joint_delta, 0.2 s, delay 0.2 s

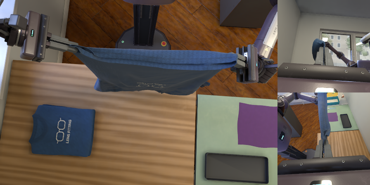R joints 155 59 -122 90 -71 74 -123, 447 -209 1520, 1 80 -60, 100 -1 0, 3. L joints 51 78 -63 105 64 56 -45, 449 237 1502, 0 -80 60, -100 0 0, 3. Torso joints 908. Base. Camera 644 -22 2074, -14 0 -99, -5 100 1

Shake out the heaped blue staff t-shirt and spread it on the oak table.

R501499499500499501499497 L500500500500500500500501 B500500500
